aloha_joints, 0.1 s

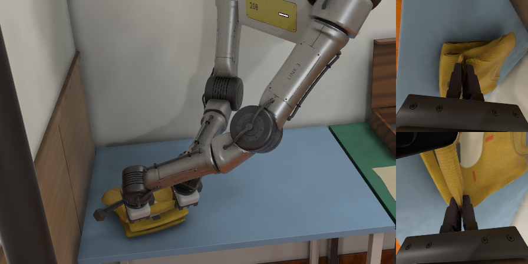R joints 12 -9 -39 66 -21 -106 48, 369 -41 75, -8 -52 -85, -14 -84 53, 7. L joints 38 0 -62 43 69 -55 -165, 502 -63 75, -8 -53 -85, -13 -84 53, 7. Torso joints 556. Base. Camera 901 1061 907, -43 -78 -45, -86 51 -7
[0.664, -0.006, -1.079, 0.747, 1.213, -0.953, -2.883, 0.08, 0.207, -0.166, -0.676, 1.159, -0.369, -1.842, 0.830, 0.08, 0.556, 0.000, 0.000, 0.000]

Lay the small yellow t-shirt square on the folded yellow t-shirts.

[0.669, -0.013, -1.081, 0.729, 1.220, -0.961, -2.914, 0.04, 0.226, -0.158, -0.706, 1.143, -0.324, -1.852, 0.873, 0.05, 0.556, 0.000, 0.000, 0.000]
